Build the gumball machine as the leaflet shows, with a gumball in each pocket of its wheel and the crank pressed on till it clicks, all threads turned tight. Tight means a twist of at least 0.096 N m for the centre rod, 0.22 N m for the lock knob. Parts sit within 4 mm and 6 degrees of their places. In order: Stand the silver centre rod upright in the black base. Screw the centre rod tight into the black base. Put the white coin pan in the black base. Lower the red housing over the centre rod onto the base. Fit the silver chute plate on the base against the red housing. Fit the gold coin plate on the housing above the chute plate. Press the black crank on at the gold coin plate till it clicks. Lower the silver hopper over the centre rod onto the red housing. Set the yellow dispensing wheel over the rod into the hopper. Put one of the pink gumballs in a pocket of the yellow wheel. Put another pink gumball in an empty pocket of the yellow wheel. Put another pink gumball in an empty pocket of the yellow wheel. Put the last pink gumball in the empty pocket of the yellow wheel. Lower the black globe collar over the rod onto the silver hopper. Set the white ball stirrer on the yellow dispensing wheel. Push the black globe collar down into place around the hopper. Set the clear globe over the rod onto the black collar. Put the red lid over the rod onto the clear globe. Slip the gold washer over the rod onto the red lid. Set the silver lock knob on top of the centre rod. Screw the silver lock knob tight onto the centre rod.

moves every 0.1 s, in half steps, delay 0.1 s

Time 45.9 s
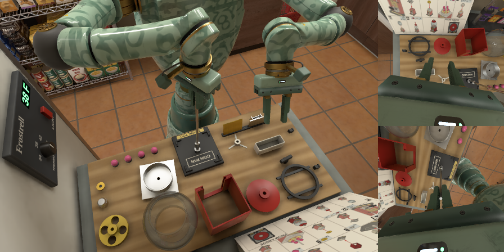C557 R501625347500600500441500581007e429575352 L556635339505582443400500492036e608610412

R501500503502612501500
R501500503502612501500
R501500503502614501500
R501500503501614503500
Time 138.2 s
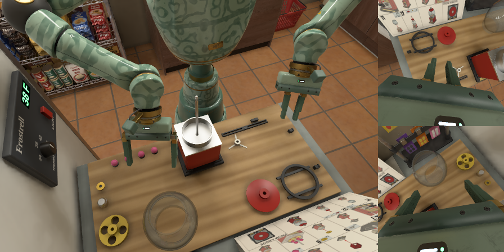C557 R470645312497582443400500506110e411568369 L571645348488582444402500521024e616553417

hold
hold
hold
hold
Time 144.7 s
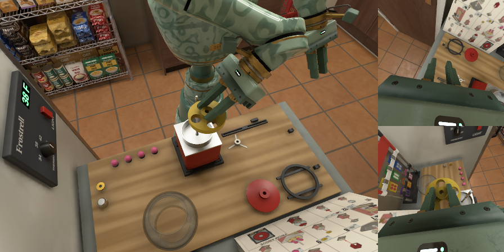C557 R507607330429564473465500594028e482546366 L588620368531582452416500446024e624541429

R505496504500504500500
hold
hold
hold
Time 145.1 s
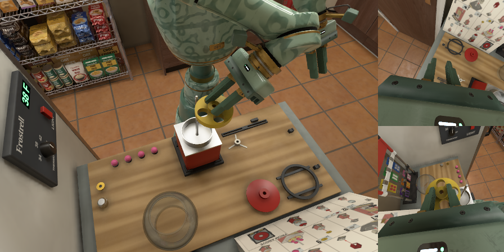C557 R509606331428564475468500595028e484546366 L588620368531582452416500446024e624541429

hold
hold
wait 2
R498498499
hold
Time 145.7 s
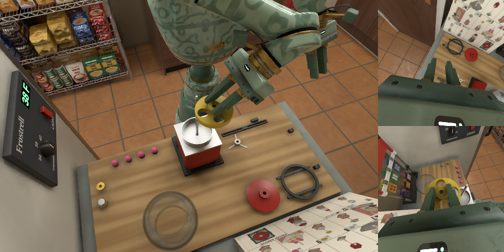C557 R508606330428564475467500595028e483546366 L588620368531582452416500446024e624541429

hold
hold
R486498525
R469498549499498502500
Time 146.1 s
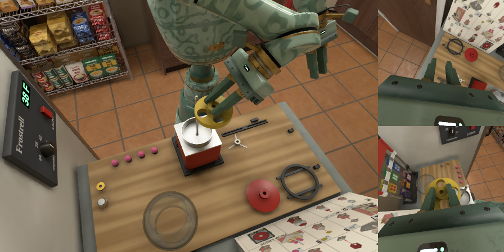C557 R507606332428565475467500595028e482544366 L588620368531582452416500446024e624541429

R458498566
R455500567
R466504552502500501500
R481510534
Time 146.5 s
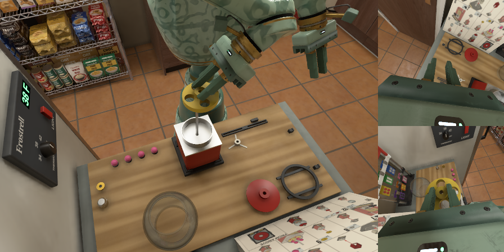C557 R499606344428564473466501594028e476537367 L588620368531582452416500446024e624541429

R491508516e493504496
hold
hold
hold
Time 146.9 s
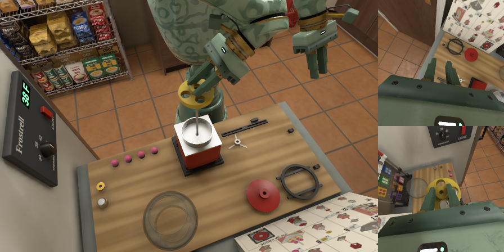C557 R498608346428564474466500594028e475537367 L588620368531582452416500446024e624541429

R501502503
R502506501
R500510500
R500510500
R499510502
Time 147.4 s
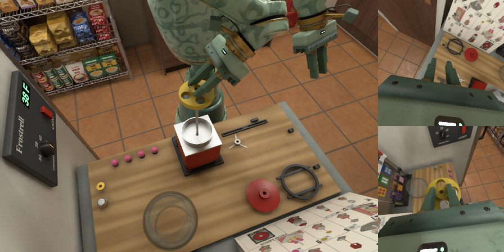C557 R498609346428564474466500594028e475539366 L588620368531582452416500446024e624541429

R499510502
R499510502
R500510500
R500510500
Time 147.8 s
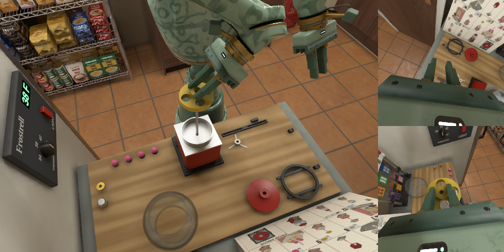C557 R498611346428564474466500594028e475540366 L588620368531582452416500446024e624541429

R499510502
R499508502
R499508502
R500508500
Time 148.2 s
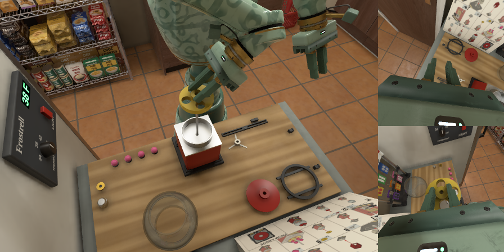C557 R498614346428564474466500594028e476542365 L588620368531582452416500446024e624541429

hold
hold
R499498502
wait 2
R499530502
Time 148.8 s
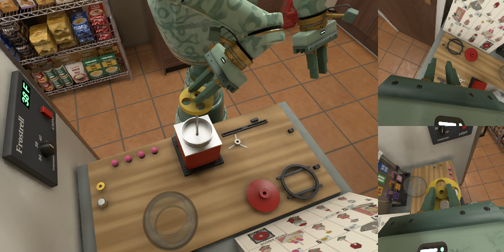C557 R499614346428564474466500594028e476542365 L588620368531582452416500446024e624541429

R500562500
R500582500e514566482 L500500500
R500586500e510572482
R499590502e509578484
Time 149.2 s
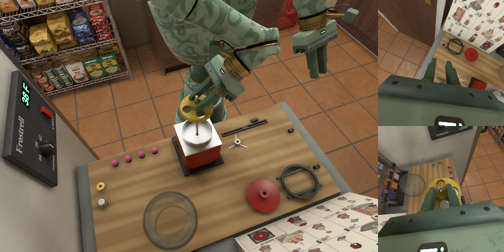C557 R499627346427564474466500594028e478554362 L588620368531582452416500446024e624541429

R499588502
R499588502
R499584502
R500568500
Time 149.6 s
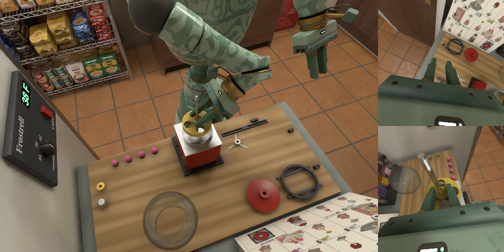C557 R498646346427564474466500594028e480569360 L588620368531582452416500446024e624541429

R500548500500500500500
R499524502
hold
hold
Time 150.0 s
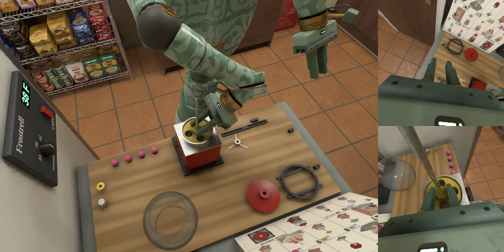C557 R499655346427563474466500594028e481575361 L588620368531582452416500446024e624541429

R500498500
hold
R500502500
R500506500
R500508500
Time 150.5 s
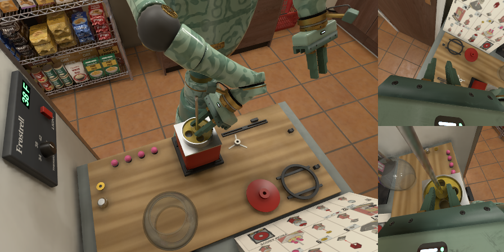C557 R499655346427564474466500594028e481575361 L588620368531582452416500446024e624541429

R500508500
R500508500
R500500500
hold
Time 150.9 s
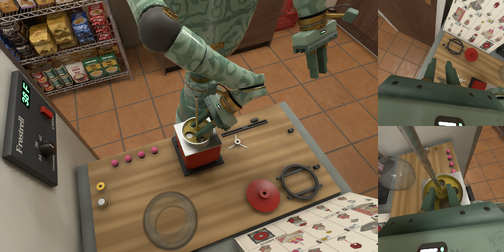C557 R499656346427563474466500594028e482576361 L588620368531582452416500446024e624541429

hold
hold
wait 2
R499500502500500500514
hold
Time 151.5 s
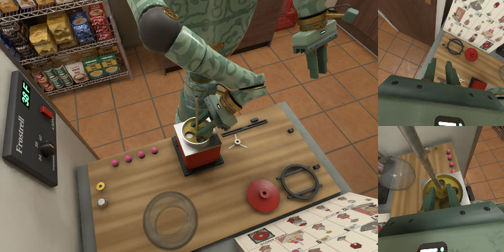C557 R499656346427563474466500594028e482576361 L588620368531582452416500446024e624541429

hold
hold
R500498500
R511480506
R528456511
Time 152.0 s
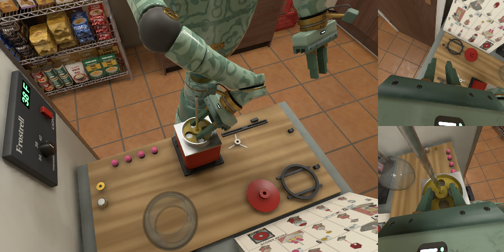C557 R499656346427563474466499594042e482575361 L588620368531582452416500446024e624541429

R541438522501498498500
R541436528502498494500
R511462550509492480500
R470498574516486463500
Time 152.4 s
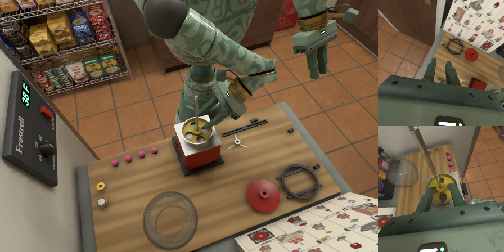C557 R507644351430566473464500593042e484565362 L588620368531582452416500446024e624541429

R435522578522482452500e353510459
R418534570525482449500e321540470
R411542555527482450500e295564491
R412546539528482452500
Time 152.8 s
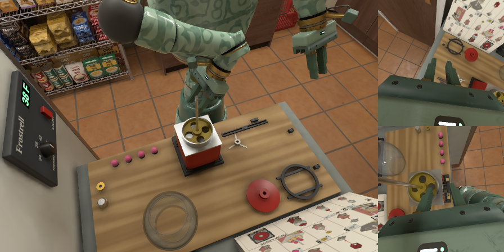C557 R494649366460589478452500588042e449570356 L588620368531582452416500446024e624541429

R410560524529482455500
R413560503530480453500
R418566482532480454500
R428566462533480456500
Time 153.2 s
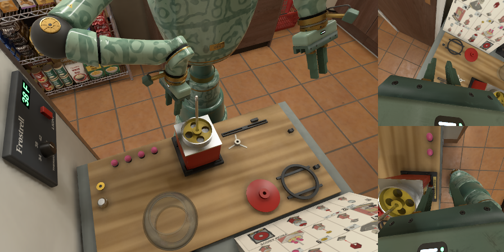C557 R476661369494600496440499580042e407583373 L588620368531582452416500446024e624541429

R440568445534480460500
R451568432533480462500
R461564426531482464500
R466558428529484467500
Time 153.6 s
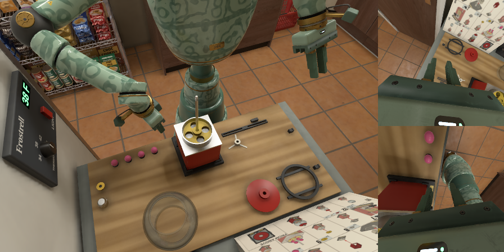C557 R464676358520596522430499571042e400587380 L588620368531582452416500446024e624541429

R477542446523488476500
R488526467514492483500
R496512486505496491500
R499504497
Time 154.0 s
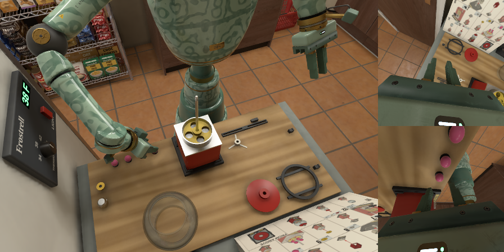C557 R459684348533586538425500566042e407594376 L588620368531582452416500446024e624541429

hold
R500498500500500500500
hold
hold
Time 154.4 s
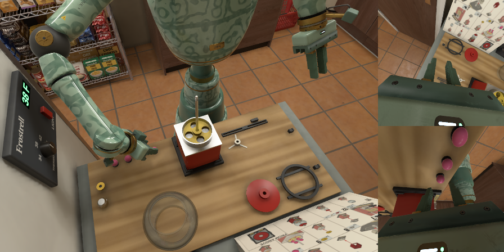C557 R459684348534586537425501566042e407594376 L588620368531582452416500446024e624541429

hold
R508524509502498501500
R513546517
R513550517
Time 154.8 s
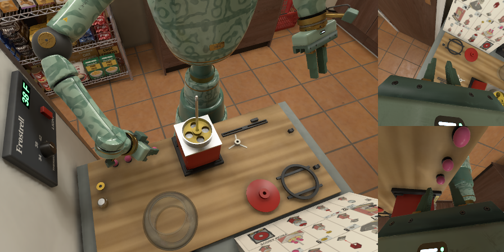C557 R461689349533586539424500565042e409597375 L588620368531582452416500446024e624541429

R509538511499498502500
R506520508
hold
hold
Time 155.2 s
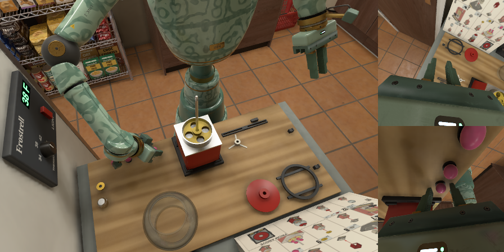C557 R462694351532586539423499564042e411600375 L588620368531582452416500446024e624541429

R500500500500500500477
hold
hold
hold
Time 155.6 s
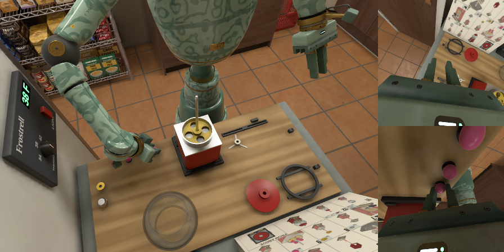C557 R462694351532586539423499564023e411600375 L588620368531582452416500446024e624541429

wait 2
R503468499e488476498
R508436496498496499500e483462494
R519412487500480500500e496458486
R537402476501464498500e524464470
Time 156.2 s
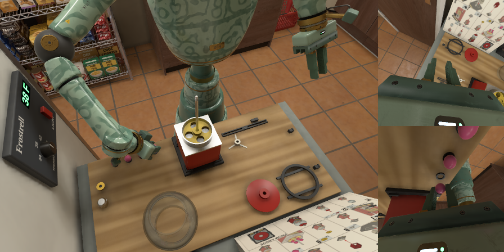C557 R464680349529587541418500557023e409594374 L588620368531582452416500446024e624541429

R551398466502454501500
R556400463500448500500
R560402465500444500500
R565404466500444500500
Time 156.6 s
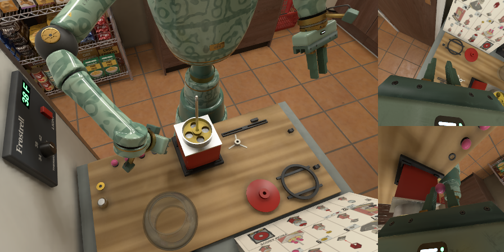C557 R475662342514587548404501528023e421587365 L588620368531582452416500446024e624541429

R576418474500442500500
R590434483500442500500
R601456493500442500500e624478473
R599474500499448502500
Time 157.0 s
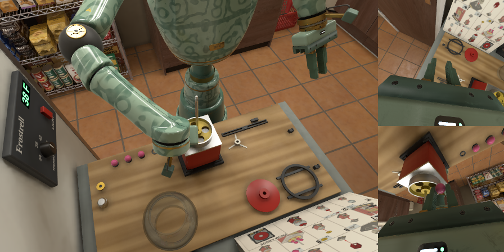C557 R492648338494586550401501487023e444581357 L588620368531582452416501446024e624541429

R577488504497462501500
R549494503498476499500
R520498502
R506500502
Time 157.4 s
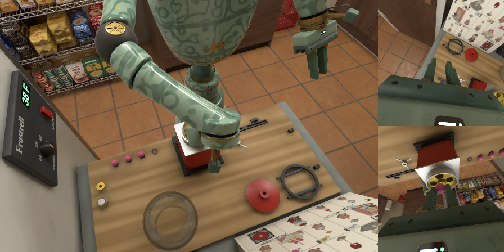C557 R504646338484587547406500467023e458581356 L588620368531582452416500446024e624541429

R500500500500500500500
hold
hold
hold
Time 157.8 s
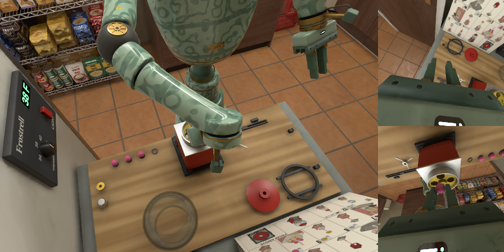C557 R504646338484587547406500467023e459581357 L588620368531582452416500446024e624541429

hold
R494520511
R489538520500498500500
R489546522
R493538517500498500500
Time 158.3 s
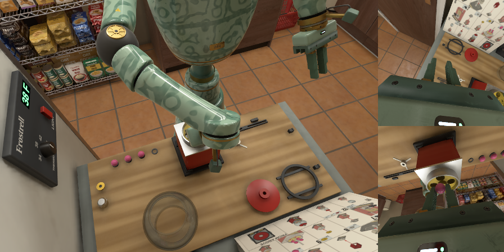C557 R503652340483587547406500466023e456585357 L588620368531582452416500446024e624541429

R496530511
R498518506
R499510502
hold
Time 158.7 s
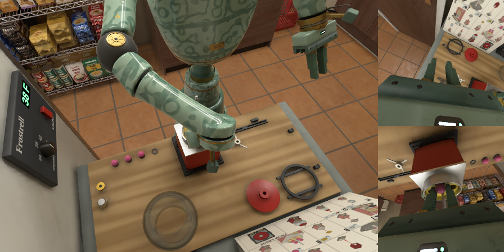C557 R502657342483586547406500466023e456588357 L588620368531582452416500446024e624541429

hold
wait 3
R502498501
hold
hold
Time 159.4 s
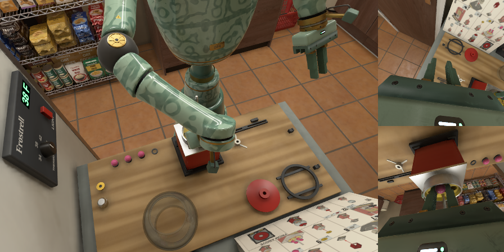C557 R503657342483587547406500466023e456588357 L588620368531582452416500446024e624541429

hold
R499498502500500500510
R499498502500500500508
hold
hold
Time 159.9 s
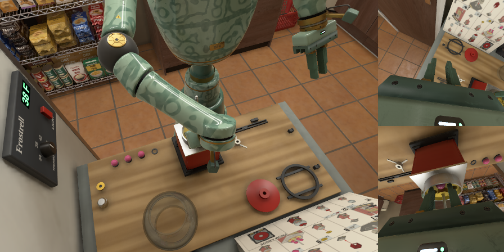C557 R503657342483587547406500466031e456587357 L588620368531582452416500446024e624541429

R502484494
R505456485
R507432477
R505420472499504502500
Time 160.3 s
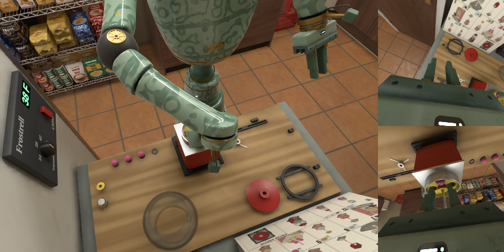C557 R503649339483587547406500466031e457583357 L588620368531582452416500446024e624541429

R479442481500520500503e475458494
R441490496500546500500
R410532507500564500500
R401548506501568498500
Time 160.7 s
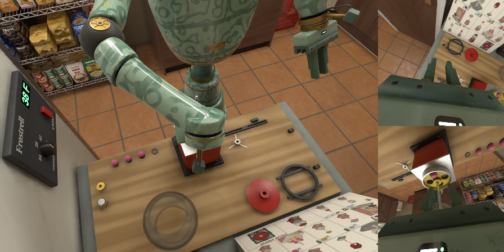C557 R494645337496587549400499493034e443579357 L588620368531582452416500446024e624541429

R408554504501570498505
R418562507502570501500
R425568512502568501500
R424574515500568500500e405520553
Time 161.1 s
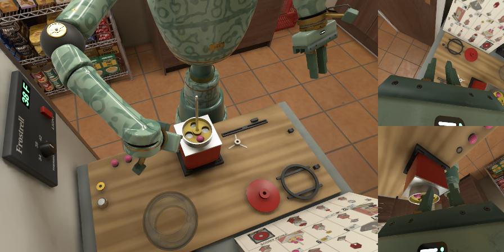C557 R476658339521586546409499542039e420585365 L588620368531582452416500446024e624541429

R421578517498568499503e413516556
R415580517500570500500e420514558
R415576517500568500500
R415572517498566499500
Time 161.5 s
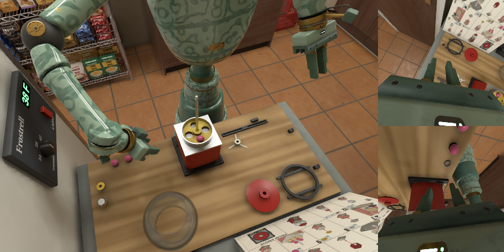C557 R459675343540587530440499580042e403588377 L588620368531582452416500446024e624541429

R427558512498554499500
R447540508498538499500
R472522503500522500500
R489508501
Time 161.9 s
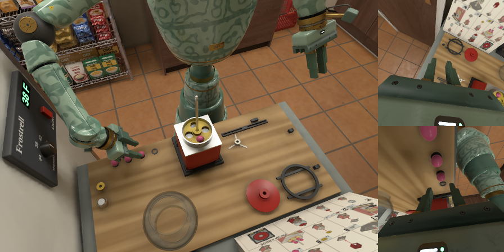C557 R447684345547587516467500594042e396589385 L588620368531582452416500446024e624541429

hold
hold
hold
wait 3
R509522505
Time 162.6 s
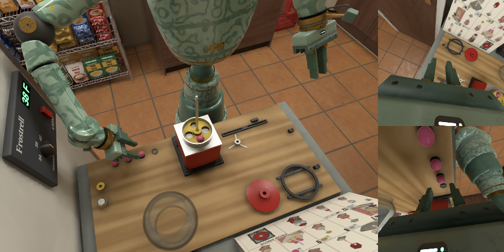C557 R447684345547587516467500594042e396589385 L588620368531582452416500446024e624541429

R514542509500498500500
R514546509
R511532506
R507518504
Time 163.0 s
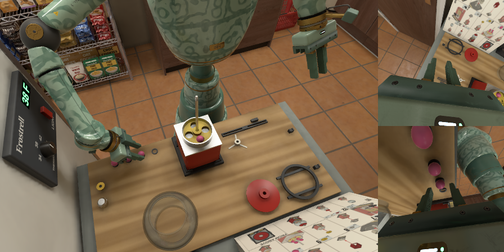C557 R449692346547586517466500594042e400594383 L588620368531582452416500446024e624541429

hold
R500500500
R500498500500500500478
hold
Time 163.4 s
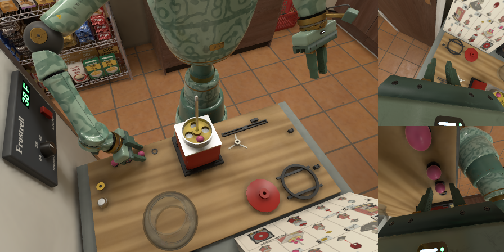C557 R450693346547587517466500594042e400595383 L588620368531582452416500446024e624541429

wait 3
R500500500500500500496
hold
hold
R502470501500496500500
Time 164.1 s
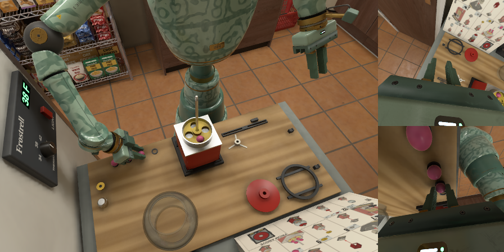C557 R450693346547587517466500594023e400595383 L588620368531582452416500446024e624541429

R509438499500488500500
R526422492500468500500e503466484
R542426486502448501500
R552432481502436501500
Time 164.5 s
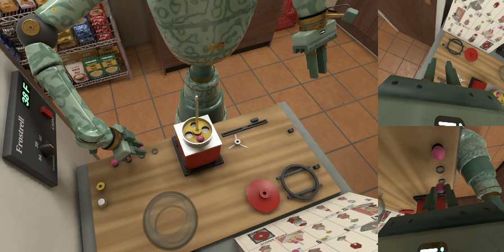C557 R454680345542587526448500585023e401589380 L588620368531582452416500446024e624541429

R555436480500430500500
R554440482500430500500
R554442484500430500500
R554444484500432500500e580484448
